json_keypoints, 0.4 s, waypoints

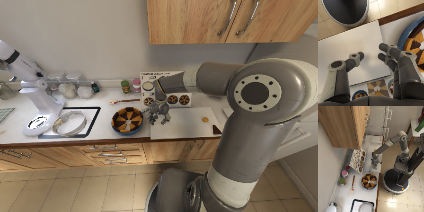R 432 252 94, -7 6 -100, 12 99 5, 39, tips 0 -32 176, 30 30 178, 0 30 179, -30 124 157. Base. Head 11 47. Camera 19 171 695, 67 13 -73, 18 -98 0
{"arm": {"points": [439.8, 245.8, 213.4, 428.3, 223.3, 92.4, 435.4, 281.5, 95.2], "thumb": [0.0, -31.9, 176.1], "index": [30.3, 29.7, 178.4], "middle": [0.0, 30.2, 178.5], "ring": [-30.3, 124.4, 157.0]}, "base": [0.0, 0.0, 0.000], "head": [0.186, 0.822]}

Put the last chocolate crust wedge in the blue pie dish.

{"arm": {"points": [437.6, 158.5, 213.3, 414.3, 145.9, 92.6, 457.4, 186.6, 94.5], "thumb": [0.0, -31.7, 176.1], "index": [30.3, 29.7, 178.5], "middle": [0.0, 30.1, 178.6], "ring": [-30.3, 124.0, 157.5]}, "base": [0.0, -0.1, 0.001], "head": [0.184, 0.821]}
